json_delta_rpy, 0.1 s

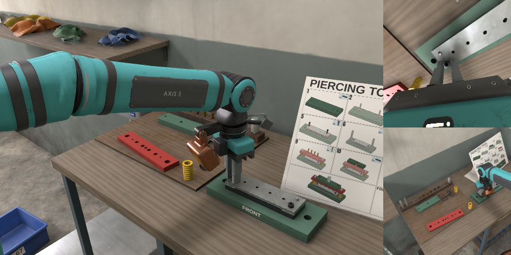R 586 -256 63, 0 0 -100, -63 -78 0, 18. Base. Camera -111 -486 572, 81 39 -45, 40 -91 -6

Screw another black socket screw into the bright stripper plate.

{"arm": {"grip": 0.00}}
